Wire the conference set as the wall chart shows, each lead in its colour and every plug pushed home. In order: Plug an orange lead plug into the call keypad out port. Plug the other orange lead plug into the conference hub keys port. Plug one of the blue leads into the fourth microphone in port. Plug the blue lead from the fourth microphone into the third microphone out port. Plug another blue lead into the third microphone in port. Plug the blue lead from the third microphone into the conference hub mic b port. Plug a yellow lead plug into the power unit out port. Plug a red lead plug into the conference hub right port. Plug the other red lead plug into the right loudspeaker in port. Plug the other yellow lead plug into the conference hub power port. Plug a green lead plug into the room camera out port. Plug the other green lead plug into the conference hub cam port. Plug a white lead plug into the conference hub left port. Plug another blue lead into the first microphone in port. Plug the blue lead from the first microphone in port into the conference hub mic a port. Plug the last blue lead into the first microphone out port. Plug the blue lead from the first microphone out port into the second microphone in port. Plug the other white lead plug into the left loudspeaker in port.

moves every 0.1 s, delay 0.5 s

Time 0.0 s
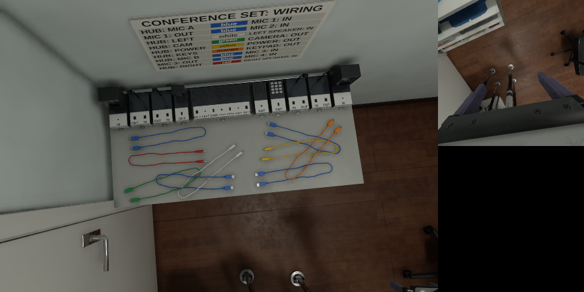C582 R649750174499600501600501496110e666734095

hold
R500497500
R500491500e500491500
R500483500e500483500
R500477500e500478501
R500476500e500478501
R500477500e500478500
R500479500e500478500
R500478500e500478500
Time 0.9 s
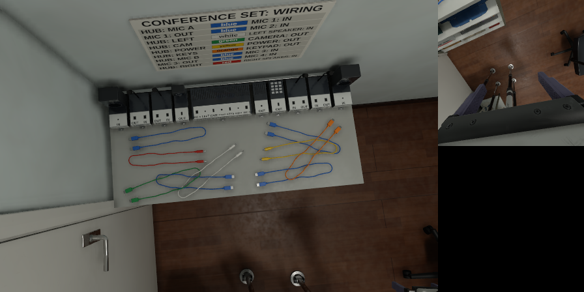C582 R649746174499600501600501496110e666730096

R500480500e500480499
R500487500e500484498
hold
hold
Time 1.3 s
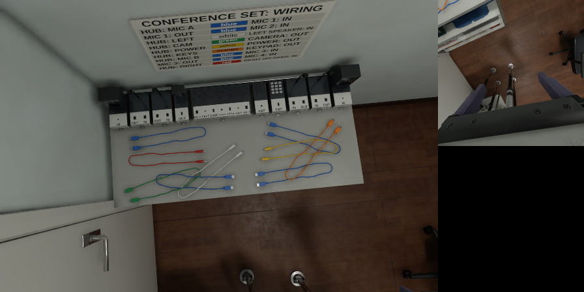C582 R649735174499600501600501496110e666720096

hold
hold
hold
hold
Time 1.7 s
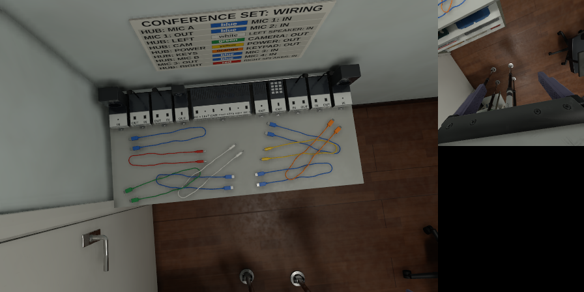C582 R649730174500600501600500496110e666714095

B503504500
B508509500
B513515500
B518521500
B522526500
B526531500
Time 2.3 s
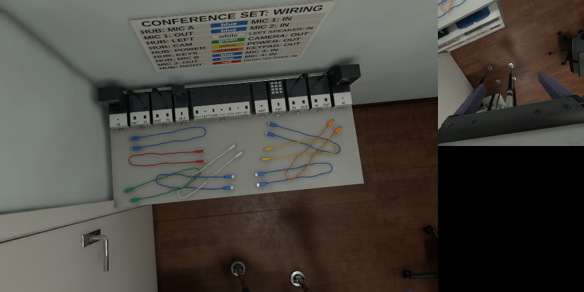C582 R649730174499600501600501496110e665713096

B529534501
B532537501
B534539500
B535541500
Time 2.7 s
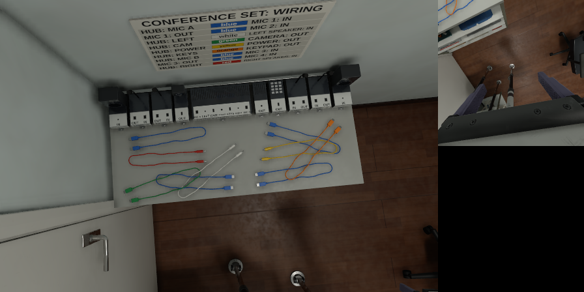C582 R642730180499600501600501496110e657713103

B535542500
B535542500
B535541500
B533539501
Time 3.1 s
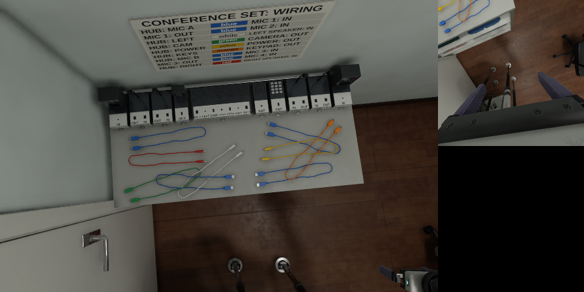C582 R629730192499600501600501496110e646713114

B531536501
B528533500
B525529500
B521524500
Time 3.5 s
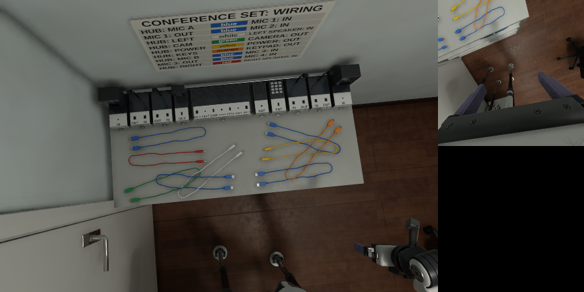C582 R609730211500600501600501496110e624713134

B517519500
B512514500
B507509500
hold
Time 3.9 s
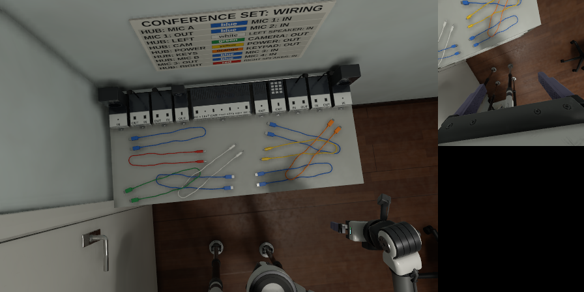C582 R596730223500600501600500496110e613713144

hold
hold
hold
hold
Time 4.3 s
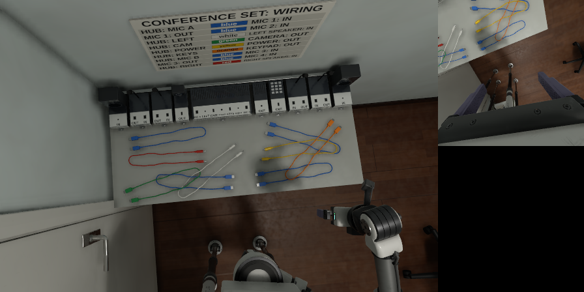C582 R587730232500600500600500496110e604713153

R500501501501496499460e499499498
R501503502502492498460e497497496
R503507505504485495460e498501495
R505511509505479493460e502509498
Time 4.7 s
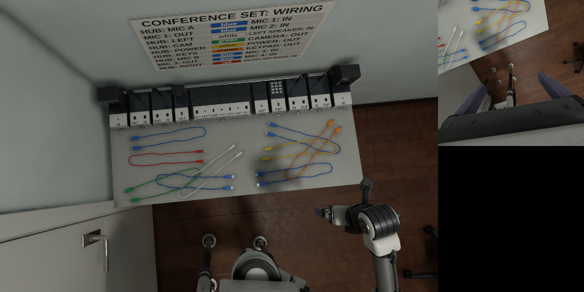C582 R587730232499600501600501496110e604713153

R507516514505476492460e503511499
R508520518505474491460e502509498
R510525521504474490461e501506499
R511528524504475489500e501506499
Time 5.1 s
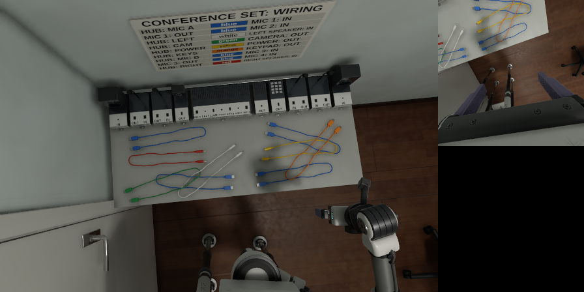C582 R587731232502600503600498505098e603713152

R513532528504475488500e501505501
R514535530503475488500e503506504
R515537532502475487500e507512509
R516539534501475486500
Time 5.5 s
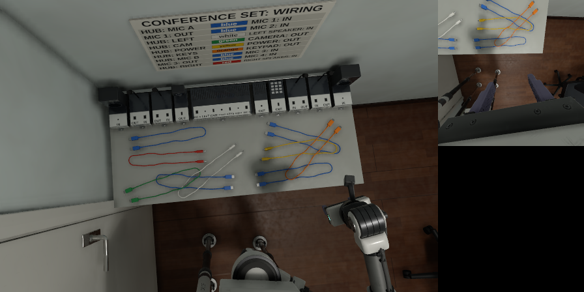C582 R590737238511599511592486536063e604717151

R517541535501476485500
R517543536501476484500e511532519
R517543537500477484500e510529520
R518543537499478483500e508520519
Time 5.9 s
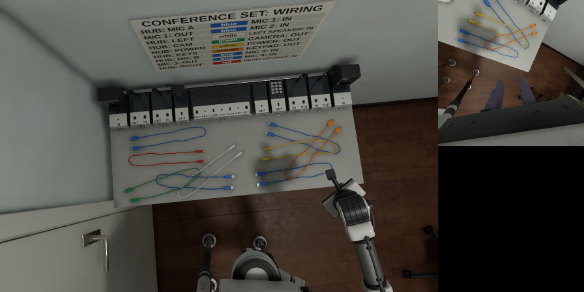C582 R596753251522595523565468569031e606721153

R518543536499478482500e505514521
R517543535498478482500
R517541534497479481500
R517539533497480481500
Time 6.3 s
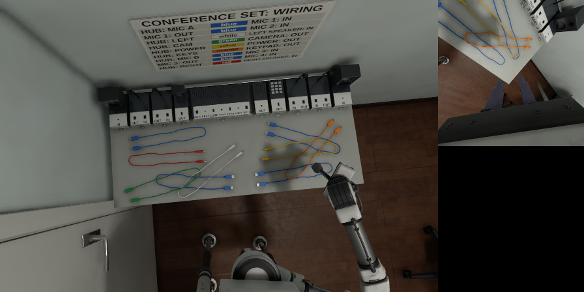C582 R603771267532588534527457586031e611732162

R515537531496481480500
R514535528496482479500
R513532525496482479500
R512529522495483479500
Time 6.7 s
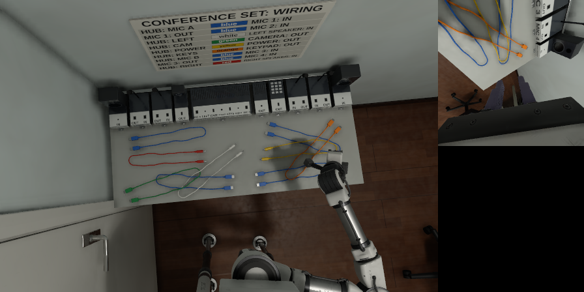C582 R610790282542580543486459590031e613738171

R510524518495485481500
R508520514495488484500
R506514509497493489500
R503508505499496494500
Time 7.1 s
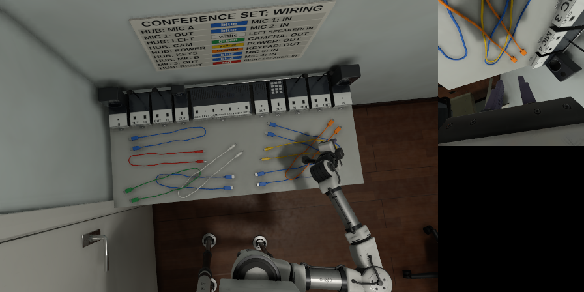C582 R616806295551569552450475583031e614743181

R502504502
hold
hold
hold
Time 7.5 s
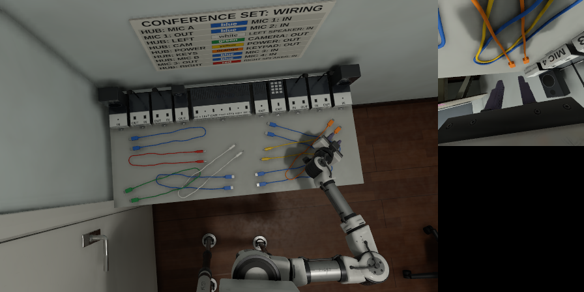C582 R620815301556560558431495572031e615745188

hold
R504501506
R509504513
R513508519499499501500
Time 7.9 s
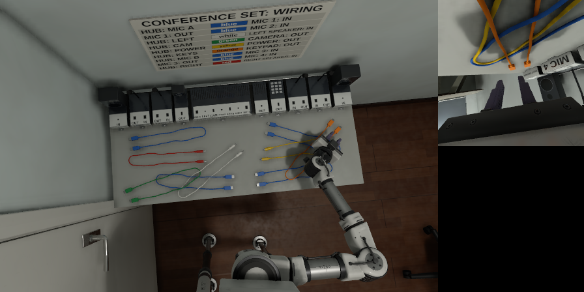C582 R621818303556557559428499569031e614746189

R514511521499498501500
R512515516
R508519509
R504516505
R501509502500500500500
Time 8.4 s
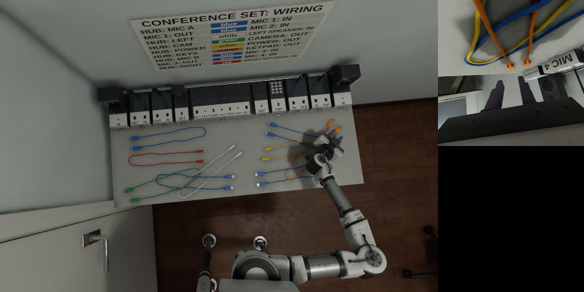C582 R624820308556558559428499569031e614747193

R500504500
hold
hold
R500500500500500500469
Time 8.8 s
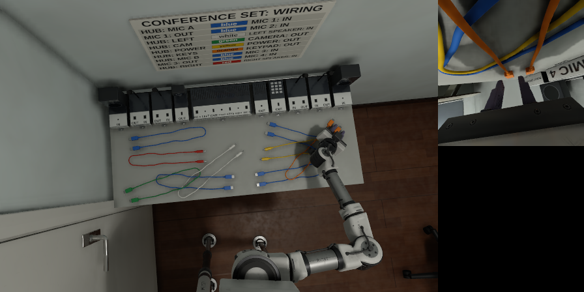C582 R628827313555559560427500568031e613751198

hold
hold
hold
hold
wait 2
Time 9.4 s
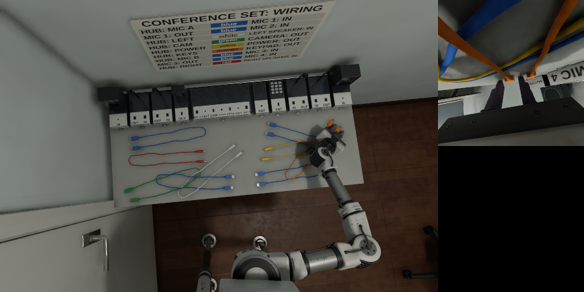C582 R628828313555559559427500568031e613752198

hold
R500495500
R499487499500499500500
R497473498500497500500
R495460498500494501500
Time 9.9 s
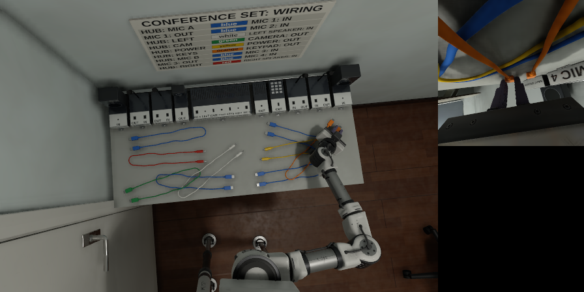C582 R628828313555559559427500568016e613752198

R491450497500491501500
R488444495500489500500
R485441493500489500500
R484441492500489501500
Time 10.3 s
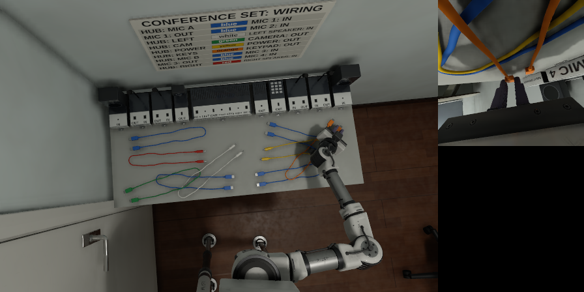C582 R628824312554559560426499567016e614750197

R482442491500489501500
R480443490501489500500e491468470
R478444489501489500500e495490465
R479444488502489500500e495498465
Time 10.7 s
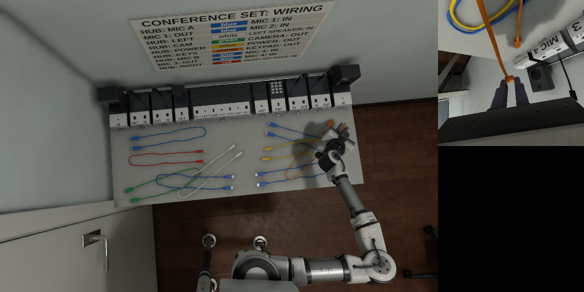C582 R623798310544559568417499555016e613727188

R478444489502489500500e495501468
R477443489502489500500e496506473
R477443488502490500500e493496477
R477444488502490500500e494497481
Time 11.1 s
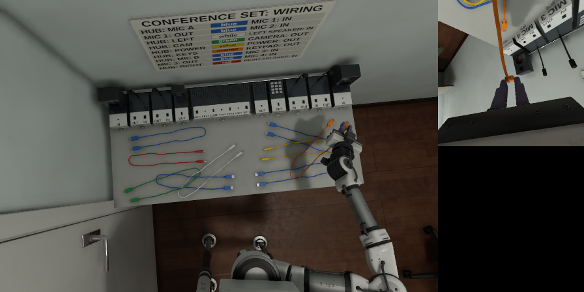C582 R615773306533558574409498541016e609712176

R477443489502490499500e496500485
R478443489502489500500
R478443489503489500500
R478442489503490500500e498498495
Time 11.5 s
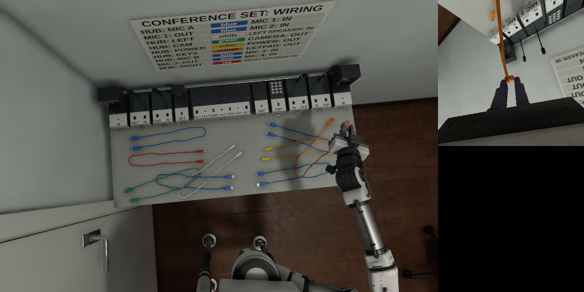C582 R605748301521556580404498527016e606711163

R480441489503490499500e498495500
R481440490503489499500e505504509
R483440491503490500500e509509518
R484441492503491500500
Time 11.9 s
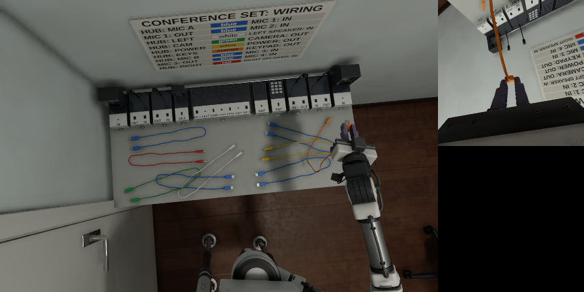C582 R596726296510554584401498514016e605710159

R486441493503494500500e505496527
R489441494502497500500e505494534
R494448496501499500500e502490533
R496457498e500489530
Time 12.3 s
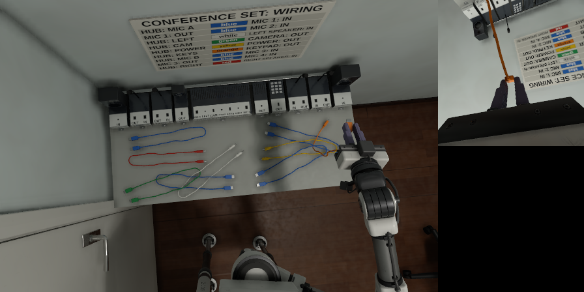C582 R587698291497549587400499497016e606711162

R498471499e500493523
R500484499e500497514
R501493500
hold
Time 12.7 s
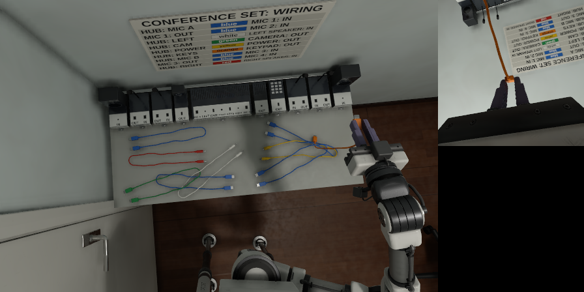C582 R583675288491547588400499491016e607709171

hold
hold
hold
hold
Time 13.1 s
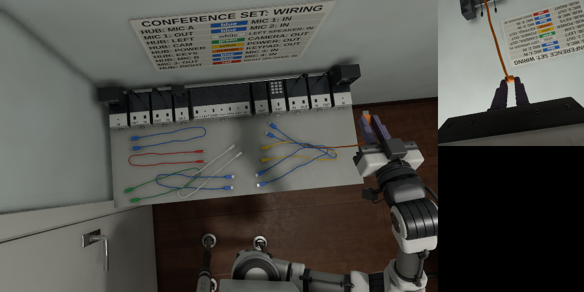C582 R582665288492547588400499491016e607706181

hold
R501500499
hold
hold
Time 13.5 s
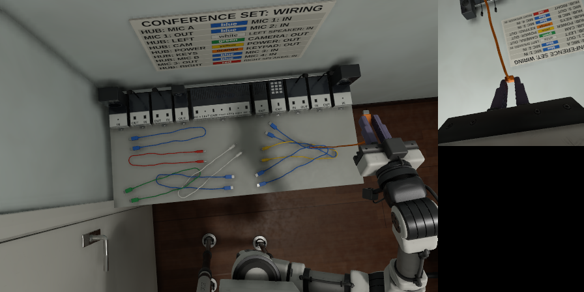C582 R582664288492547588400499491016e607705181

hold
hold
hold
hold
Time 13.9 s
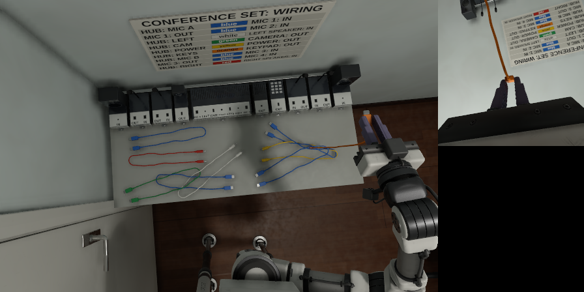C582 R582665288492547588400499491016e607706181

hold
hold
R500491496
R500481491e498495508
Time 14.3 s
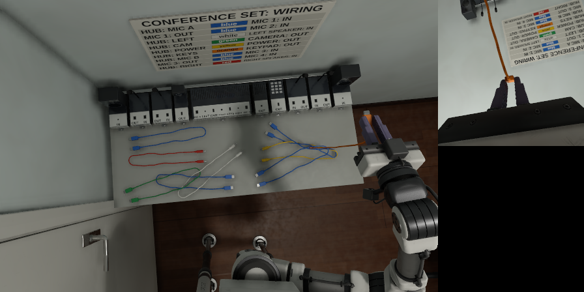C582 R582665288492547588400499491016e607706181

R500471485e497493514
R501465483e495490519
R502469485e494488515
R501478489e495491511
R500488494e497494506
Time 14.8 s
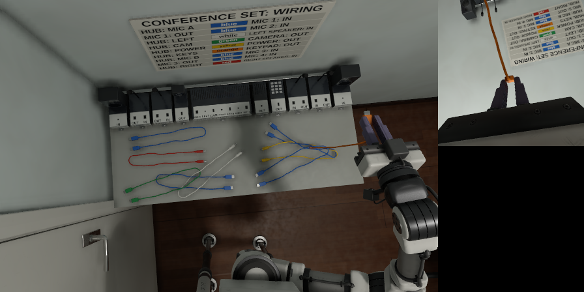C582 R583662287492547588400499491016e607704183

R500496498
hold
hold
hold
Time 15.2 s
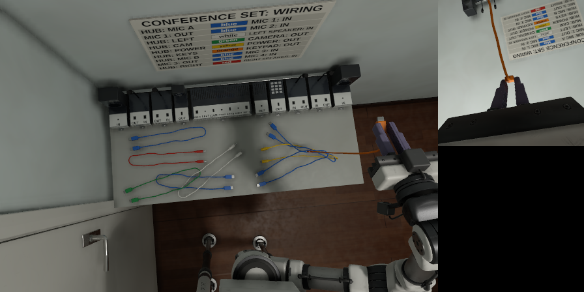C582 R583649280492547588400499491016e605700189

hold
hold
hold
hold
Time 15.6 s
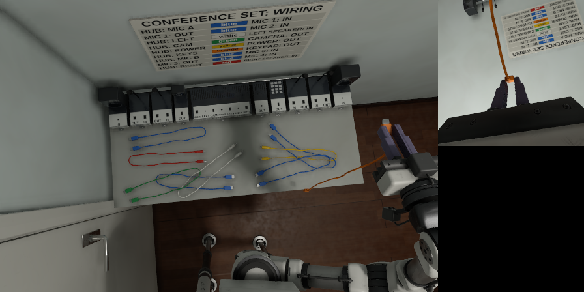C582 R583647279492547588400499491016e605699190

hold
hold
hold
hold
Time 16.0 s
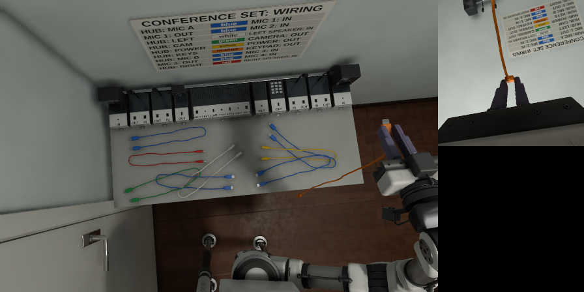C582 R583647279492547588400499491016e605699190

hold
hold
hold
hold
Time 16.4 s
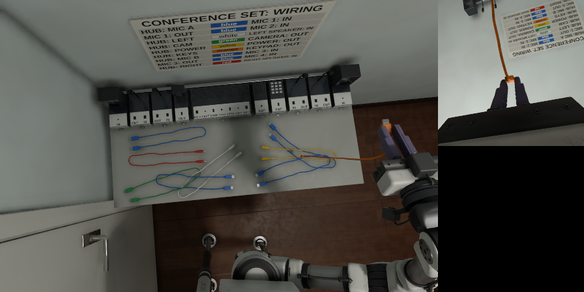C582 R583647279492547588400499491016e605699190

hold
hold
hold
hold
